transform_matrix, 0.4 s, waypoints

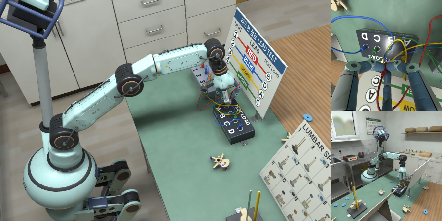R 680 -134 127, 17 -25 -95, 45 88 -15, 7, tips 0 -14 133, 6 4 139, -11 8 133. Base. Camera 178 -1123 1322, 15 65 -74, 94 -32 -10
matrix: -0.878 0.446 0.173 0.680 0.399 0.883 -0.249 -0.134 -0.264 -0.149 -0.953 0.127; gripper: 0.007; thumb: 0.000 -0.014 0.133; index: 0.006 0.004 0.139; middle: -0.011 0.008 0.133
base: 0.000 0.000 0.000

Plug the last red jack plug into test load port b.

matrix: -0.875 0.447 0.185 0.682 0.407 0.887 -0.219 -0.133 -0.262 -0.117 -0.958 0.094; gripper: 0.000; thumb: 0.000 -0.006 0.127; index: 0.001 0.001 0.136; middle: -0.002 -0.001 0.124
